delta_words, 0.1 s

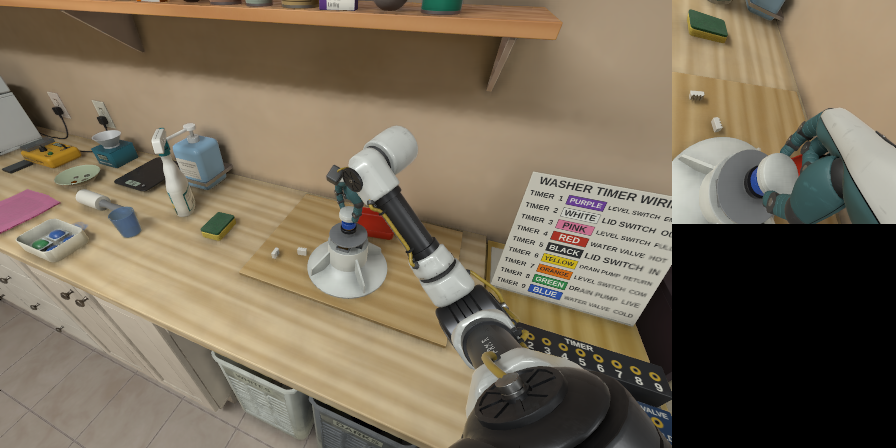R 30 436 560, 0 100 0, -50 0 87, 24, tips 15 21 124, 15 75 125, 6 44 63, -10 41 57, -22 41 52. Base. Head -35 40. Camera 1537, 0 65 76, 100 0 0

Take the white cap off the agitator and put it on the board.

R right 1 up 8 near 2 tipaway 0 close 15t505542483i506458482m500501499r500501499l500500500 B500500500
